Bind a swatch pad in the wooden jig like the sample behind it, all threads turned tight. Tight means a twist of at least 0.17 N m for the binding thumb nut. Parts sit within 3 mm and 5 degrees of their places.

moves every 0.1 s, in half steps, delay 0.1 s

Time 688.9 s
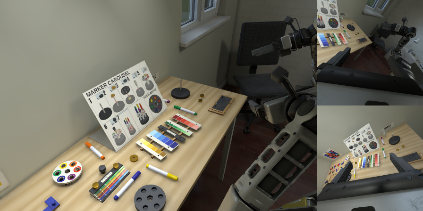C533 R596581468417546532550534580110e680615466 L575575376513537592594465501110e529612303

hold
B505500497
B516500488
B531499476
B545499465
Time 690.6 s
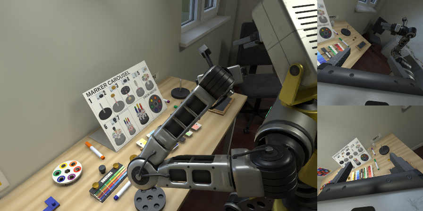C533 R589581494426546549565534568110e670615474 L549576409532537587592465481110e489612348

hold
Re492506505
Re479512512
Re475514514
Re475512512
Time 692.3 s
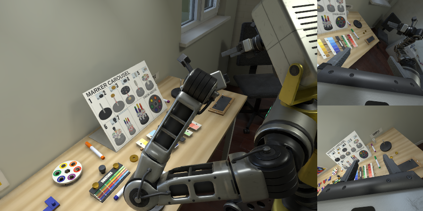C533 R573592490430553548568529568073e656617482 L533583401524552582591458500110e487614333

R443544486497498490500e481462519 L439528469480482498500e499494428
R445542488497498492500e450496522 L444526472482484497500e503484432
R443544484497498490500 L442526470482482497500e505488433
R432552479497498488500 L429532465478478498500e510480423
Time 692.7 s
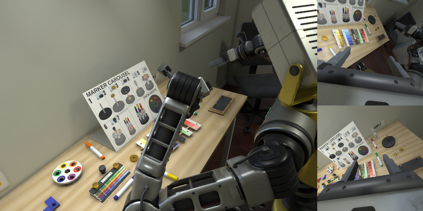C533 R560602487433559546569525568073e652609486 L519589393516564575588457518110e487614319

R424558472497496486500 L419536458476474498500e514480425
R423562464497496486500 L414536454476474498500e520472422
R427564457497498486500 L414536454478472500500e521476432
R432562451499498486500e411522491 L416536454478470502500e518482448
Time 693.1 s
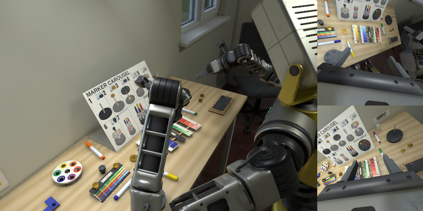C533 R545614481439566543569519569073e629618488 L503597385505576565582460541110e491609303

R434562447499498486500 L416538456478470502500
R440562444497498486500 L414536456480470504500
R441562438495496486500 L414534454482468503500
R443560436497496486500e426514472 L414534452482468505500
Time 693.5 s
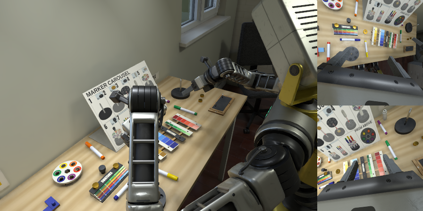C533 R530628470446573541570513570073e610624485 L484604375491585552571469564110e494606294

R445558434497498486500e430492479 L414534454483468507500
R445558436497498486500e433472485 L416534454485468507500
R443558436497496486500e433462483 L416534454487468509500
R441558438497496488500e430460477 L414534454487468511500
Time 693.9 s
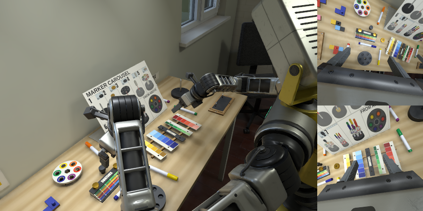C533 R518641456453579539570507571073e594623479 L466612365477590536554481582110e497605289

R441554442497498488500e432460471 L414532454489468511500
R448544454497498488500e441476466 L416532454489466513500
R455532463497498490500e455490467 L418530456491468513500
R466522477498498494500e470502472 L423528460493470513500
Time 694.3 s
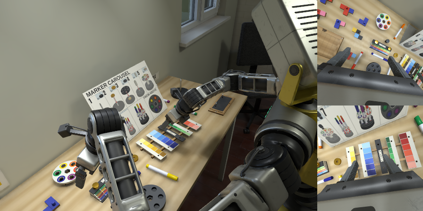C533 R506652444460584537569501572073e579615473 L447619354463590521533492594110e498605288

R479512486498498496500 L431524465493474513500
R491506493 L448518472495480512500
R498502498 L467512482497488508500
L485506491498494504500
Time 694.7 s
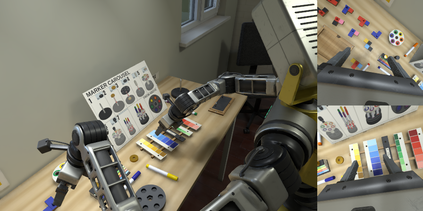C533 R501655440463586536569500573073e575615468 L433625347452587508515499599110e497607289

hold
hold
hold
hold
R496514506 L500500500
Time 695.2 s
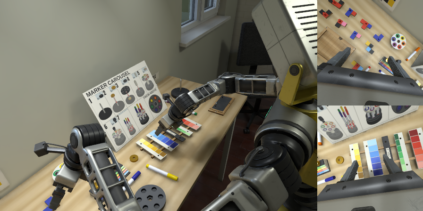C533 R501655440463586535568500573073e575615468 L431625345450587506512500599110e497607289

R495532510
R491548515
R489554517
R491554517
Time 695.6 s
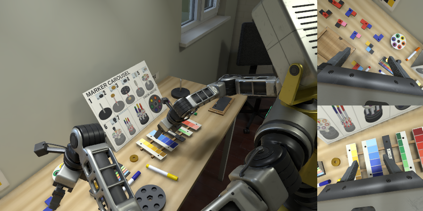C533 R499663442463586535568500573073e576618468 L431625345450587506513500599110e497607289

R493550513
R497540508
R498528502
R500514500
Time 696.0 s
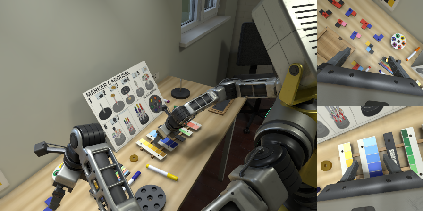C533 R498673445463586535568500573073e577622467 L431625345450587506513500599110e497607289

hold
hold
R500500500500500500478
hold
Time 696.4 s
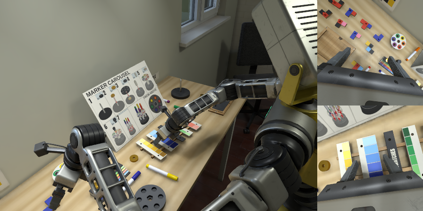C533 R498674445463586535568500573073e577623467 L431625345450587506513500599110e497607289

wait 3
R500500500500500500492
hold
hold
R506478506500504500500
R517454513500510500500
R534440527500520500500
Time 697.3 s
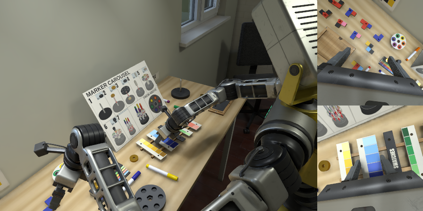C533 R498673445463586536569500572057e577622467 L431625345450587506513500599110e497607289

R553440542500528500500
R570454555500534500500
R581470562500536500500e546470547
R585486564500536500500e552458550
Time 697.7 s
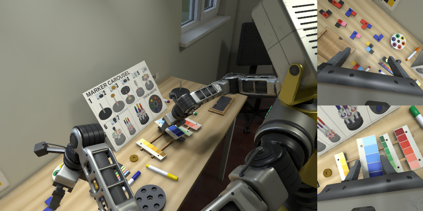C533 R509660453470586542582500558057e583618474 L431625345450587506513500599110e497607289

R587492566500536498500e558462546
R589498565500536498500e563482537
R587500566500536498500e567494531
R587502564500536498500e568486529
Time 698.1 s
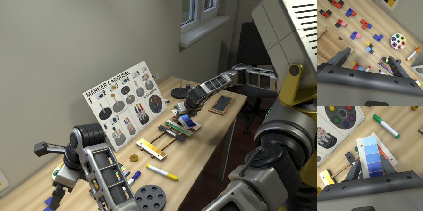C533 R528658468482586548594500534057e595612484 L431625345450587506513500599110e497607289

R587500564500536500500e570476527
R587498564500536500500e572478523
R587500564500536500500
R587500564500536500500
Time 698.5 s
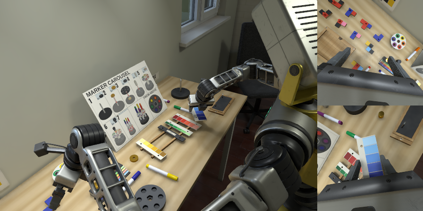C533 R547658482496586551600500508057e611608490 L431625345450587506513500599110e497607289

R587500562500536498500
R587498562500536498500
R587498562500536498500
R587500562502536500500
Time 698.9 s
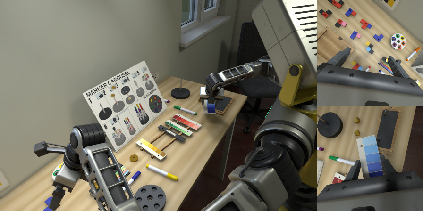C533 R565658495510586550598500481057e628606492 L431625345450587506513500599110e497607289

R587502562502536500500
R580504556500532500500
R570508549500528500500
R551516536500522500500
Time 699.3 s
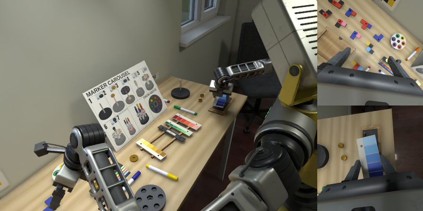C533 R584658509523586546590500456057e643603490 L431625345450587506513500599110e497607289

R534522523500516500500
R517518511500510500500
R504514504
R498510500
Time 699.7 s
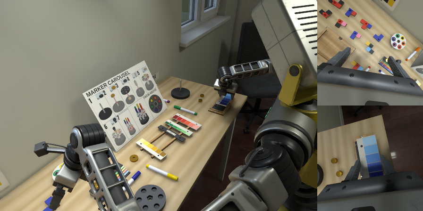C533 R592662514528586543583500444057e648603489 L431625345450587506513500599110e497607289

R500506500e494492502
R500502500e498496500
R500500500
hold
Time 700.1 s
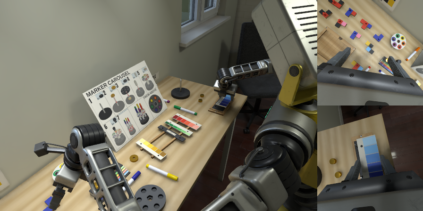C533 R592664515528586543583500444057e647603489 L431625345450587506513500599110e497607289

hold
hold
hold
R495500510
R492500521
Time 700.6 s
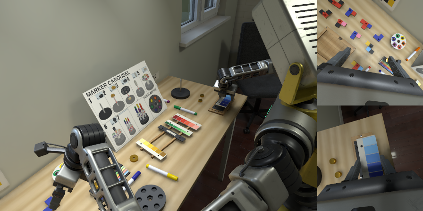C533 R592664515528586543583500444057e647603489 L431625345450587506513500599110e498606289

R488502527
R488504527
R492506521
R495508510502498500500
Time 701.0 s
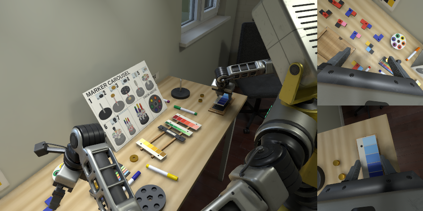C533 R590664520529586542583500444057e645604490 L431625345450587506513500599110e498606289

R498510504
R500512500
R500512500
R500510500
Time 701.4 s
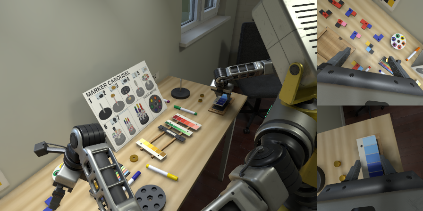C533 R589667521528586543583501445057e644604490 L431625345450587506513500599110e498606289

R500510500
R498510500
R500506500
R502502498
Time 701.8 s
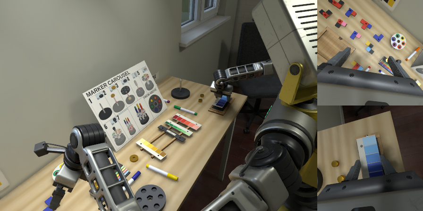C533 R589669521528586543583500445057e643605490 L431625345450587506513500599110e498606289

hold
R502500502
R500500504
R496500500
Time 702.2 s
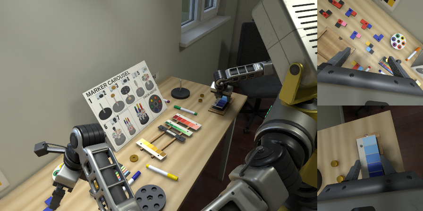C533 R589669521528586543583500445057e644605490 L431625345450587506513500599110e498606289

R498500496
R502500496
R502504500
R500506502
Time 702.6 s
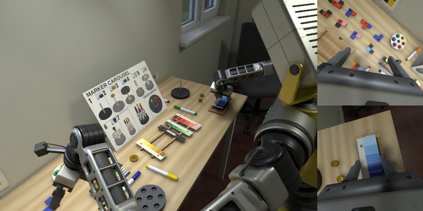C533 R589669521528585544583501445057e643605490 L431625345450587506513500599110e498606289

hold
hold
hold
R500506500
R500514500
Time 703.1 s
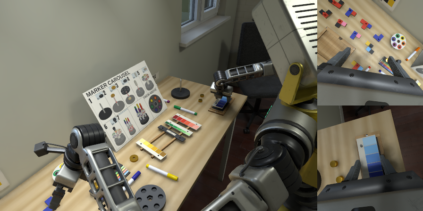C533 R589670521528586543583500445057e643606490 L431625345450587506513500599110e498606289

R500516500
R500514500
R500508500
R500504500500500500510
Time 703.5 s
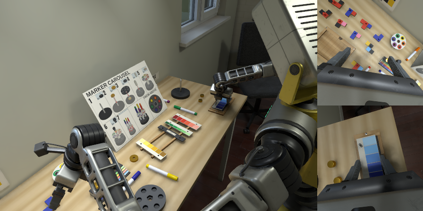C533 R589673521528585543583500445057e643607490 L431625345450587506513500599110e498606289

R500502500500500500508
hold
hold
R500498500
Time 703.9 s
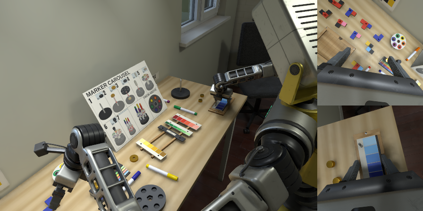C533 R589673521528585544583500445065e643607490 L431625345450587506513500599110e498606289

R500490500
R500476500
R496462496500496500500
R489450493498490500500
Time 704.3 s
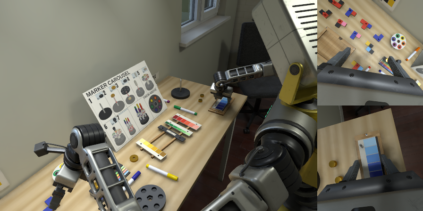C533 R589670521528586544584500445065e643606490 L431625345450587506513500599110e498606289

R479446488498480500500e508480501
R468450480498468500500e504482502
R456462469498462500500e494490502
R447474462498462500500e486494505
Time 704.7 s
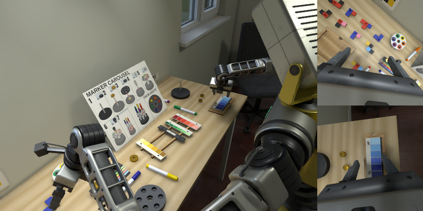C533 R584659517520586547592500461065e645602490 L431625345450587506513500599110e497607289

R443486458498462500500
R441496458498462500500
R441502456498462502500
R441506456498462500500
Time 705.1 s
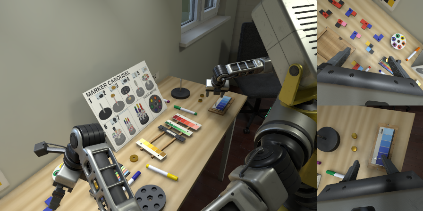C533 R571657508505587549599500489065e640602491 L431625345450587506513500599110e497607289

R443508456498462500500
R443508456498462500500
R442508454498462500500
R442508454498462500500
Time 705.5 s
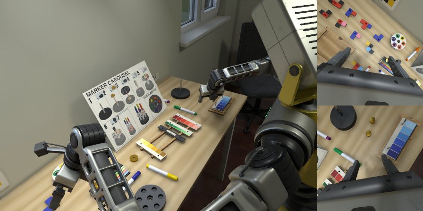C533 R559658498491588548598500518065e634604492 L431625345450587506513500599110e497607289

R442508454498462500500e466500503
R443508456498462500500
R443510456498462498500
R444514454498462498500
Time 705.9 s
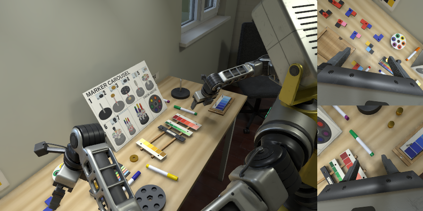C533 R546660489479588542589500545065e626605492 L431625345450587506513500599110e497607289

R444516454498462500500
R449518460498464500500
R462518469498472500500
R474516478498480500500
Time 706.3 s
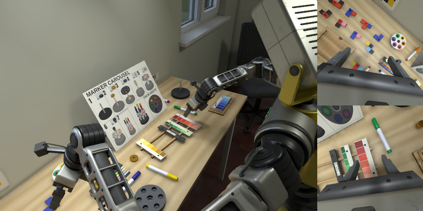C533 R535663479469589534573500568065e618608491 L431625345450587506513500599110e497607289

R487510489500490500500
hold
R500500500
hold
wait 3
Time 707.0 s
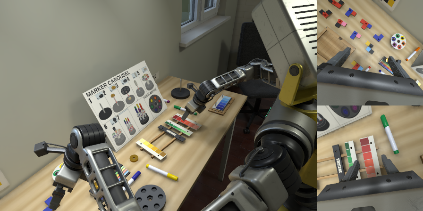C533 R532665477467589532569500572065e615609491 L431625345450587506513500599110e497607289

R494510504
R491522509
R489532509
R490534507
R494530504
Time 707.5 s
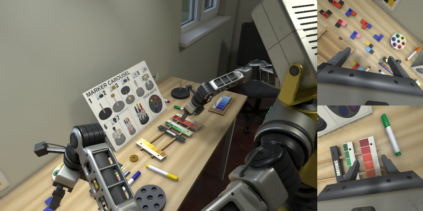C533 R531669478467589532569500572065e614611490 L431625345450587506513500599110e497607289

R498522502
R500512500
hold
hold
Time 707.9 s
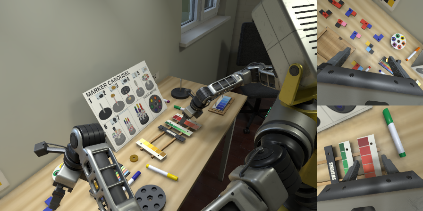C533 R530674479467589532569500572065e614613489 L431625345450587506513500599110e497607289

R500498500500500500479
hold
hold
hold
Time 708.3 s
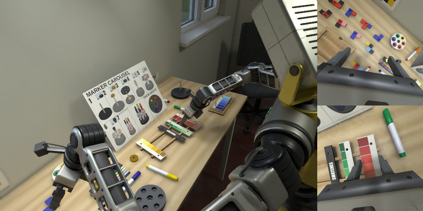C533 R530674479467589532569500572049e614613489 L431625345450587506513500599110e497607289

hold
R500500500500500500492
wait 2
R502482504500496500500
R507462508500490500500
R511452511500480500500e531466512
R515454515500470500500
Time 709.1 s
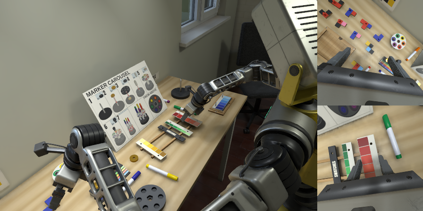C533 R531669480465589530565500576049e615611490 L431625345450587506513500599110e497607289

R522460524500464500500
R528470530498464500500
R533478534498464500500
R533484536500464500500
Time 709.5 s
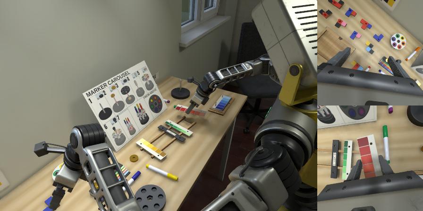C533 R536661485459589519543500590049e627604492 L431625345450587506513500599110e497607289

R535488539500464500500
R535492539500462500500
R537494539502462500500
R537498537502464500500
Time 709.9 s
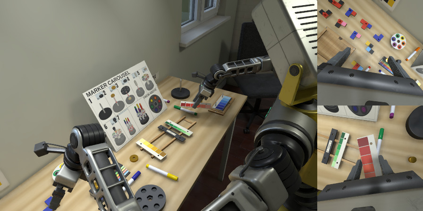C533 R544659494455589507517500599049e639601491 L431625345450587506513500599110e497607289

R537500537500464500500
R537500539500464500500
R539500539500462498500
R539500537502462498500
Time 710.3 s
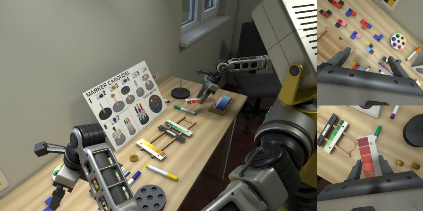C533 R552658502455589495490500600049e646600490 L431625345450587506513500599110e497607289

R539500539502462500500
R539500539500464500500
R539500537500464500500
R539500537500462500500
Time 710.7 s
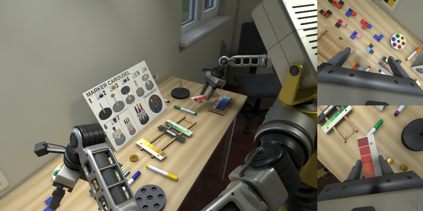C533 R560658511458589483464500593049e648600489 L431625345450587506513500599110e497607289

R539500539500462500500
R539502539502462500500
R541502539502464500500
R541504537500464500500e469498510
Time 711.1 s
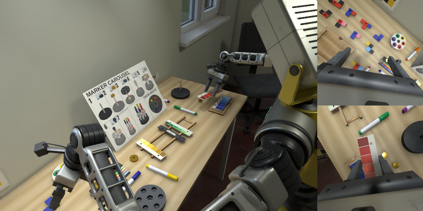C533 R569658519464589473439500579049e645601490 L431625345450587506513500599110e497607289

R539506537500464500500
R535510535502466500500
R528516526502472500500
R517518517500480500500
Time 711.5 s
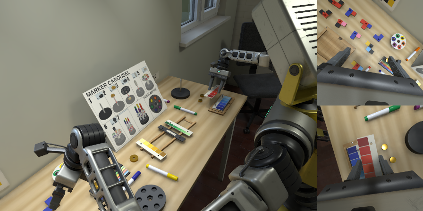C533 R577660527472589464421500562049e639601491 L431625345450587506513500599110e497607289

R509516507500490498500
R502514502
R500510500
R500506500
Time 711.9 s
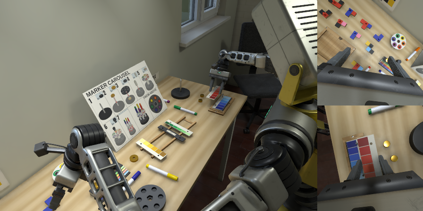C533 R579663529475589462417500556049e634603492 L431625345450587506513500599110e497607289

hold
hold
R500500500
hold
R500500500500498500500
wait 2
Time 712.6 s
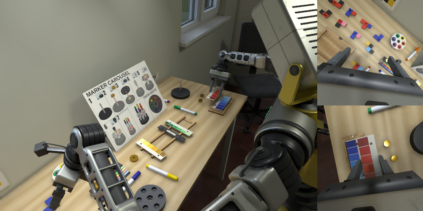C533 R579664529475589462417500556049e634603492 L431625345450587506513500599110e497607289

hold
R511500485
R522502470
R529502460500500502500
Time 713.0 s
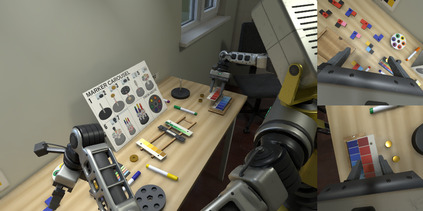C533 R580664526475589462417500555049e636603491 L431626345450587506513500599110e497607289

R531502458500500502500
R523504466
R514508479
R505512490
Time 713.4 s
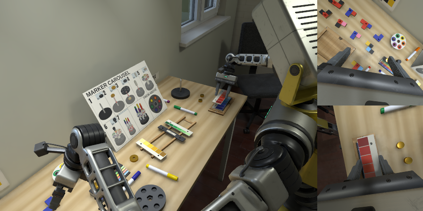C533 R586665519474589463417499556049e648601489 L431625345450587506513500599110e497607289

R502512498
R502510500
R500510502
R498510502
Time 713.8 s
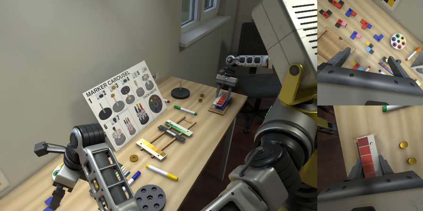C533 R586667518474589463417499555049e649601488 L431625345450587506513500599110e497607289

R498510502
R500506498
R502504496
R504502500
